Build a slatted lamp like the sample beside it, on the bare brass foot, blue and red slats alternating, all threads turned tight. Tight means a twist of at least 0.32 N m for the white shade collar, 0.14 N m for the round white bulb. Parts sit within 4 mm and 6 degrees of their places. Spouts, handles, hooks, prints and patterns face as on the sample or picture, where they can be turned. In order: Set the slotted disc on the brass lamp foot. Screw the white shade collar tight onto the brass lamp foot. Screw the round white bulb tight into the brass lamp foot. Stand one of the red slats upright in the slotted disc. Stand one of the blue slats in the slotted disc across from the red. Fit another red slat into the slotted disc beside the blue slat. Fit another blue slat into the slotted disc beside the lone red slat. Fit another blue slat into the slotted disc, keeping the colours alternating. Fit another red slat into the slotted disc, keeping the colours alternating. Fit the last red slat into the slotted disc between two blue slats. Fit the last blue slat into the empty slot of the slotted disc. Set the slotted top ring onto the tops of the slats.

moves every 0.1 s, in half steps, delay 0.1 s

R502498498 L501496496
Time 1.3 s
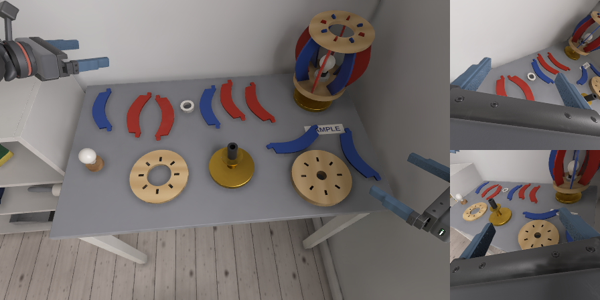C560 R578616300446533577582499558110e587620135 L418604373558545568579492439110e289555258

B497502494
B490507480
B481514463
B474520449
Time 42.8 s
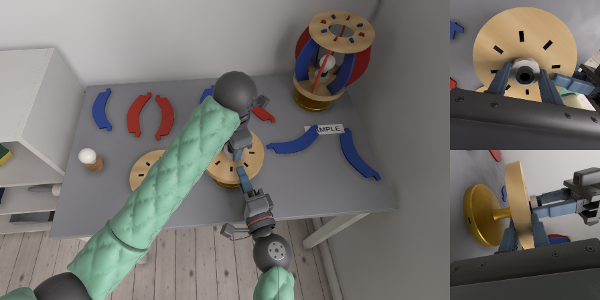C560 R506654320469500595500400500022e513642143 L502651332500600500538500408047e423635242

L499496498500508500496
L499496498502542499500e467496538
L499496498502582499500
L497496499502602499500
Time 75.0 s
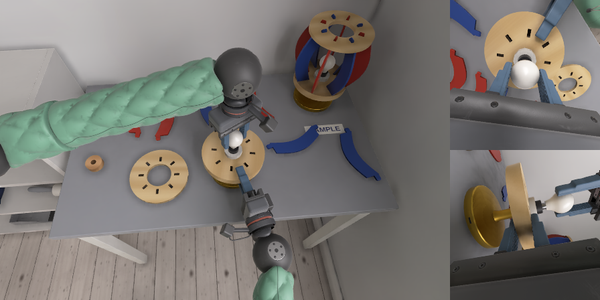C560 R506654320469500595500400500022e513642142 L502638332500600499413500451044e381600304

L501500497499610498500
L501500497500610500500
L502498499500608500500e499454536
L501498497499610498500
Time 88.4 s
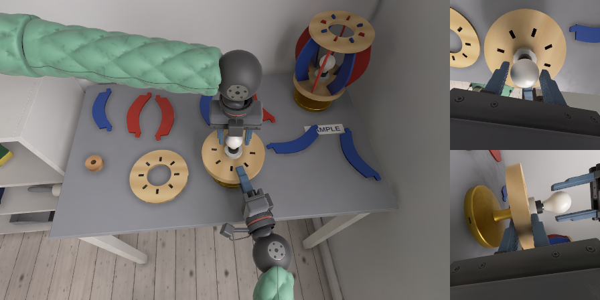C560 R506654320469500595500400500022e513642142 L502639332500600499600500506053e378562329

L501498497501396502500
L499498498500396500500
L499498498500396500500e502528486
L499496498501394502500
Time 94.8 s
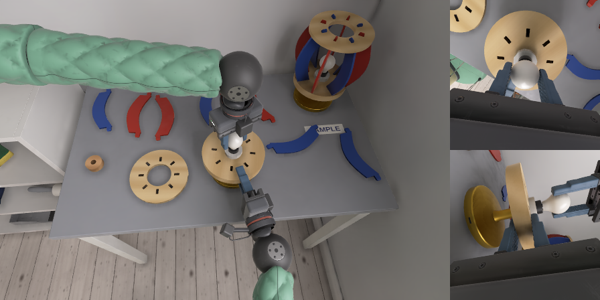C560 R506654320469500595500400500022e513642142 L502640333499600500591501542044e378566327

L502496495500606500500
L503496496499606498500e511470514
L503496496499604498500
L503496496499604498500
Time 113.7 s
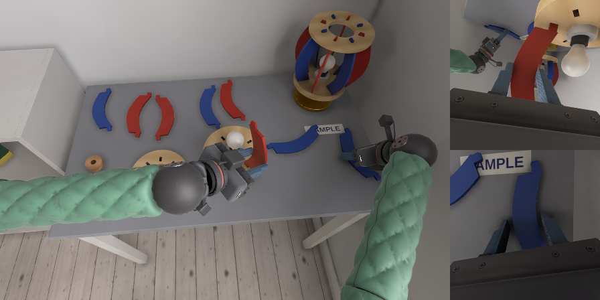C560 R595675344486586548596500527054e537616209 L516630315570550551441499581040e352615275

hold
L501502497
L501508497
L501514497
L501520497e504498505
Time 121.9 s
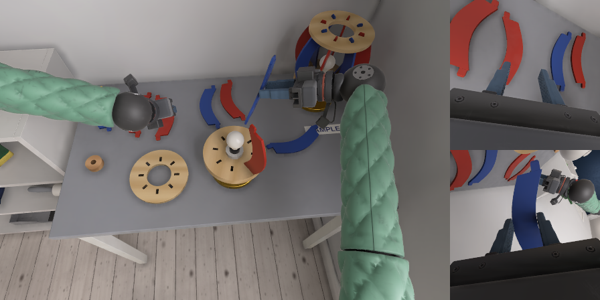C560 R519621359410536526462471412040e544606219 L451656371511577563597479508049e333557316

R468512484522474481500 L490524511511516519500
R467514483522476481500 L492528511511514519500
R467514483521478483500 L495530507510514517500
R472512483514484489500 L496526502509512514500
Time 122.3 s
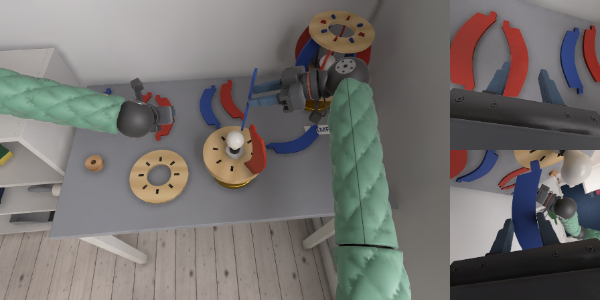C560 R512625356412545516477490403040e544604221 L449662374508573568600493496049e336559317

R475510485509490491500 L497518499505508511500
R486506489 L499508498
hold
hold
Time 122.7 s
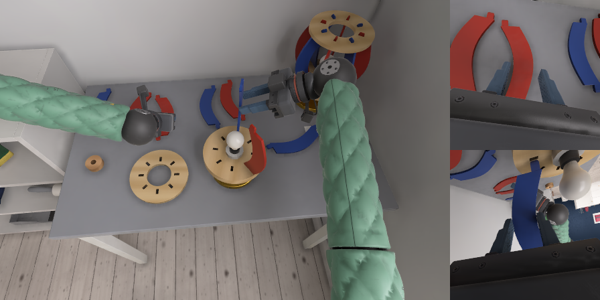C560 R507627354414550513485499401040e544606220 L448667375507571570599501489049e338561317

hold
R496496497500498500500 L500502500502500499505
R494496496 L502510504
L501516506
R498500496 L501520506499500498500
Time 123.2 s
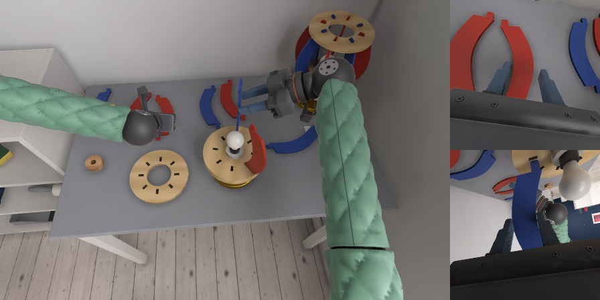C560 R506628354414550512485499401040e543605220 L448669375507570571599500489053e339562317

R501504497 L502520504
R501506497 L502516499
R500504496 L501510497
R500502496 L499506498
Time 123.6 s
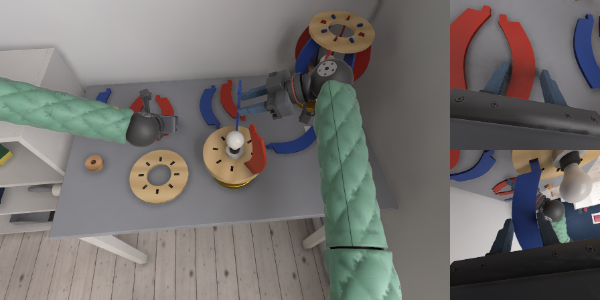C560 R506629354414550512486499401040e543606220 L449673377508571570599500489054e341564317

Le516504506
hold
L501496497
hold
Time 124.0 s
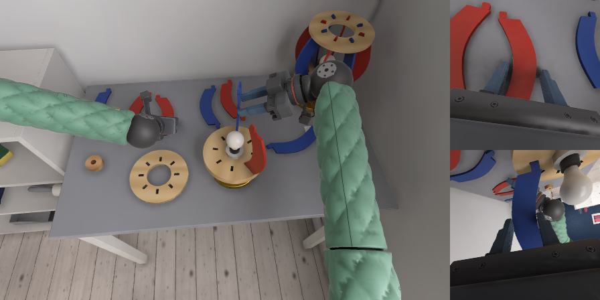C560 R506629354414550512485499401040e543606220 L448675377508571570599500489054e341564317

hold
R500504496
R500508496
R498516496
R498518496
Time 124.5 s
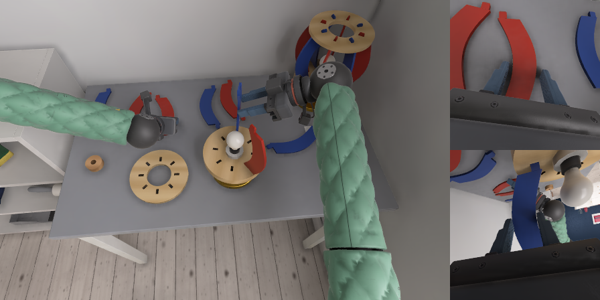C560 R506630354414550512485499401040e543606220 L449674377508571570599500489054e341564317

R498518496
R500514496
hold
hold
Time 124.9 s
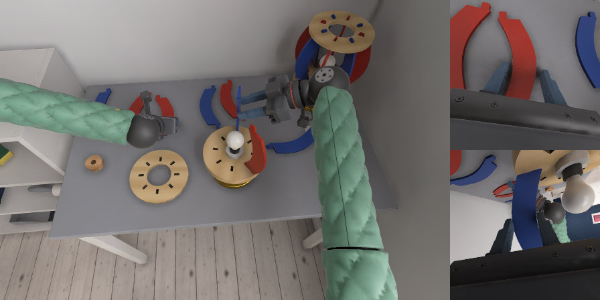C560 R506633354414549512486499401040e542606220 L449674377508571570599500489054e341564317

hold
R498510496499500498510 L501498497500500500493
R498510496499500498509 L501496497
hold
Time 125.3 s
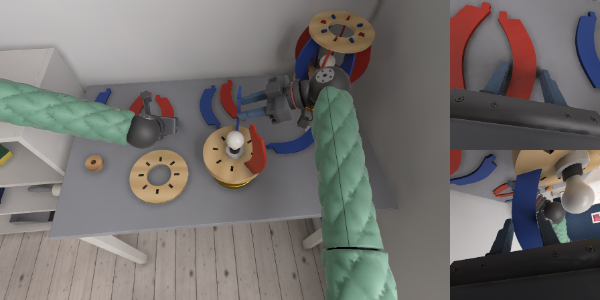C560 R506633354414549512486499401046e542606220 L449674377508571570599500489054e342564317

R501494497 L502496499500500500493
hold
L501496497502500499493
hold
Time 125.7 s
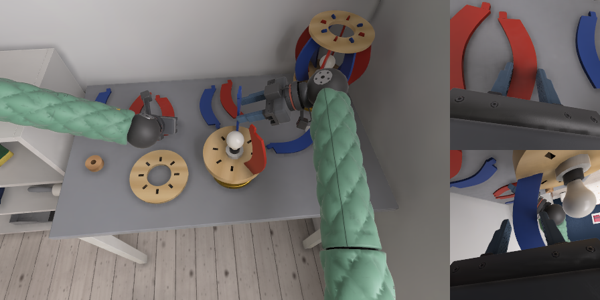C560 R506635354414550512486499401050e542606220 L449675377508571570599500489040e342564317

hold
hold
L499496498500500500493
L499496498500500500504
hold
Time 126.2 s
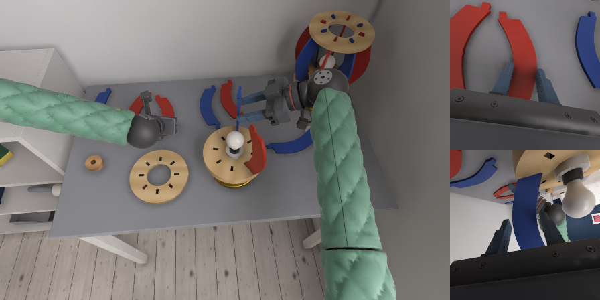C560 R506635354414550512486499401049e542606220 L448674377508571570599499490039e341564317

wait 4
R515488495 L501482497499498498500
R531478492 L501466497497492493500
R559466485502504495500 L503452496495486485500
R580458477505510491500e552488484 L504446494491480478500
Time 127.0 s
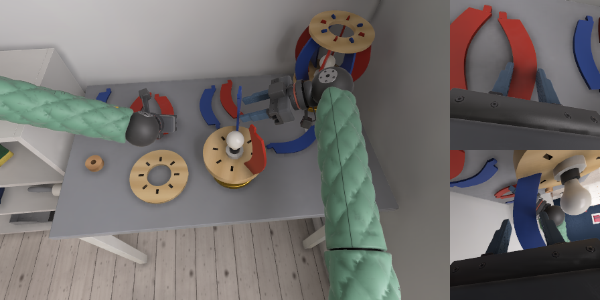C560 R509633353414550512486499401049e544606220 L448671377508571570600497492039e340563317

R594456468508516485500 L504448494490476474500
R598462459510520480500 L505450493489474472500
R595474448511524477500 L507454492490474474500
R593480440513526476500 L508454494490474474500
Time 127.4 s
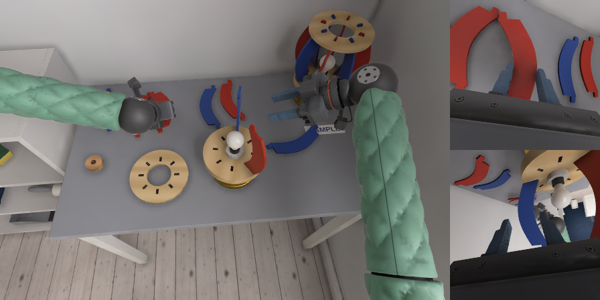C560 R528625347422558523475506403049e557607208 L450661376510575566597479510039e335560316

R587488432511524477500 L510454493489474472500
R587490427511524477500 L512454492489474472500
R589492426513524476500 L514454493489474472500
R591492425513524476500 L517454490489476472500
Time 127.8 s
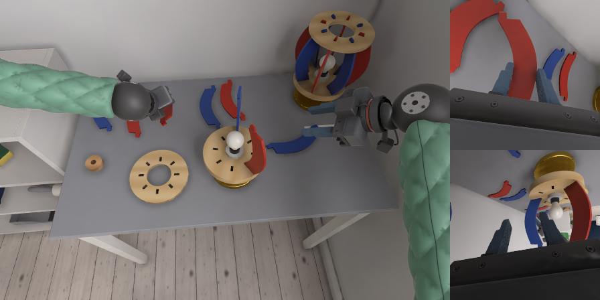C560 R547622334439568542460520410049e568612187 L451652375513578562587462530039e331558315

R587494427512524479500 L519458489489476472500e504498503
R583494429512524479500 L523460487489474472500e506500504
R568496443509520482500 L525460488487474473500
R549500459506514486500 L527460487487474473500
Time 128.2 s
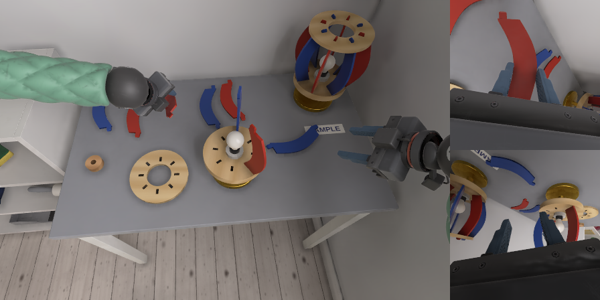C560 R565621319460572557450535421049e576614165 L455643373518580558571449549039e330556314

R524500480 L526462485490476474500
R507498492501502497500 L526462485490476474500
L525460488489474472500
L527458487489474472500
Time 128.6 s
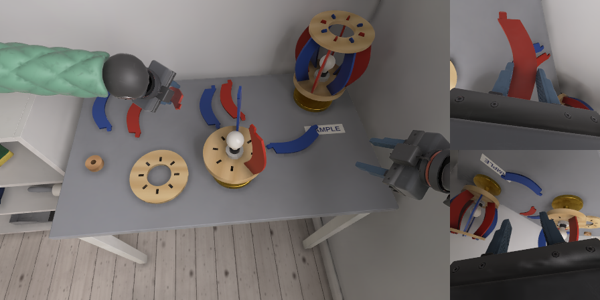C560 R572621314469572562447541425049e578614158 L461636370523581554549442565039e329557314

L528458484489474472500
L528458484489474472500
L528458484489474472500
L528460484489474472500
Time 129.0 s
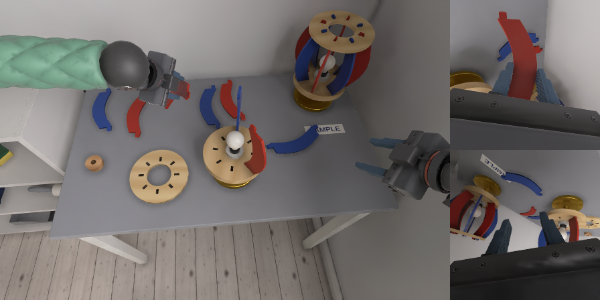C560 R572621314469572562447541426049e578614157 L467628368529580552523441577039e329559313

L528464484489474472500
L529464482490476474500
L532468478490476474500
L534476473489474472500
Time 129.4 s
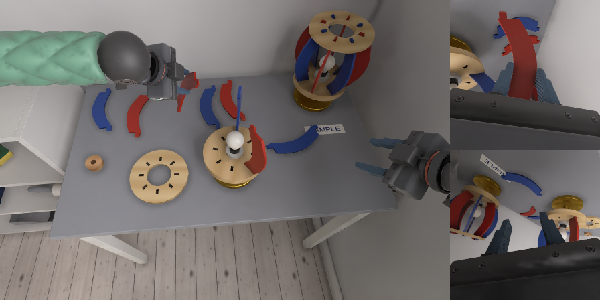C560 R572621314469572562447541425049e578614158 L473620365535578552496446584039e330562312

L534484468489474472500e522532496
L533490467491474473500
L533498467489474472500
L532502465489474472500
